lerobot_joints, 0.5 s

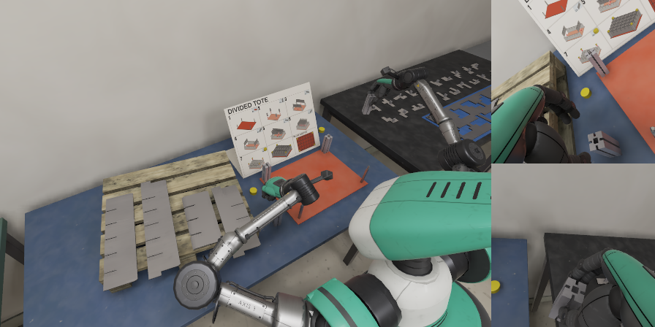R joints 119 60 -72 52 -104 72 -153, 696 -536 206, 18 24 -95, 85 -52 3, 21, tips 15 28 124, 24 64 125, 7 64 125, -10 42 56, -22 42 51. L joints 117 49 -74 132 70 -97 80, 478 93 145, 3 -1 -100, -100 -3 -3, 47, tips 15 -16 124, 24 -78 126, 6 -78 125, -10 -40 66, -22 -39 60. Torso joints 103. Base. Camera 76 431 858, 61 -33 -72, -48 -88 -1
{"right_j1.pos": 119.1, "right_j2.pos": 59.6, "right_j3.pos": -71.9, "right_j4.pos": 51.6, "right_j5.pos": -103.7, "right_j6.pos": 72.0, "right_j7.pos": -153.0, "right_grip.pos": 22, "right_thumb_x.pos": 15.4, "right_thumb_y.pos": 27.5, "right_thumb_z.pos": 124.2, "right_index_x.pos": 24.0, "right_index_y.pos": 63.7, "right_index_z.pos": 125.1, "right_middle_x.pos": 6.6, "right_middle_y.pos": 64.2, "right_middle_z.pos": 125.0, "right_ring_x.pos": -10.4, "right_ring_y.pos": 42.5, "right_ring_z.pos": 56.3, "right_little_x.pos": -21.8, "right_little_y.pos": 41.5, "right_little_z.pos": 51.2, "left_j1.pos": 116.9, "left_j2.pos": 48.9, "left_j3.pos": -74.0, "left_j4.pos": 131.6, "left_j5.pos": 69.6, "left_j6.pos": -97.4, "left_j7.pos": 80.3, "left_grip.pos": 49, "left_thumb_x.pos": 14.6, "left_thumb_y.pos": -16.0, "left_thumb_z.pos": 124.2, "left_index_x.pos": 23.6, "left_index_y.pos": -77.6, "left_index_z.pos": 125.5, "left_middle_x.pos": 6.3, "left_middle_y.pos": -77.8, "left_middle_z.pos": 124.8, "left_ring_x.pos": -10.0, "left_ring_y.pos": -39.9, "left_ring_z.pos": 65.9, "left_little_x.pos": -21.6, "left_little_y.pos": -38.7, "left_little_z.pos": 59.6, "t1.pos": 102.9, "forward.pos": 0.0, "left.pos": 0.0, "turn_left.pos": 0.0}

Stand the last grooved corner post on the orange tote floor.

{"right_j1.pos": 119.1, "right_j2.pos": 59.6, "right_j3.pos": -71.9, "right_j4.pos": 51.6, "right_j5.pos": -103.7, "right_j6.pos": 71.9, "right_j7.pos": -153.0, "right_grip.pos": 7, "right_thumb_x.pos": 16.1, "right_thumb_y.pos": 39.3, "right_thumb_z.pos": 121.0, "right_index_x.pos": 22.7, "right_index_y.pos": 58.1, "right_index_z.pos": 123.3, "right_middle_x.pos": 6.3, "right_middle_y.pos": 58.8, "right_middle_z.pos": 123.1, "right_ring_x.pos": -10.1, "right_ring_y.pos": 42.3, "right_ring_z.pos": 56.3, "right_little_x.pos": -21.0, "right_little_y.pos": 40.6, "right_little_z.pos": 51.8, "left_j1.pos": 115.5, "left_j2.pos": 48.7, "left_j3.pos": -77.4, "left_j4.pos": 133.8, "left_j5.pos": 66.1, "left_j6.pos": -95.2, "left_j7.pos": 81.7, "left_grip.pos": 48, "left_thumb_x.pos": 14.7, "left_thumb_y.pos": -15.9, "left_thumb_z.pos": 124.2, "left_index_x.pos": 23.6, "left_index_y.pos": -77.6, "left_index_z.pos": 125.5, "left_middle_x.pos": 6.3, "left_middle_y.pos": -77.8, "left_middle_z.pos": 124.8, "left_ring_x.pos": -10.1, "left_ring_y.pos": -39.8, "left_ring_z.pos": 65.9, "left_little_x.pos": -21.1, "left_little_y.pos": -39.2, "left_little_z.pos": 59.2, "t1.pos": 103.2, "forward.pos": -0.1, "left.pos": 0.0, "turn_left.pos": 0.0}
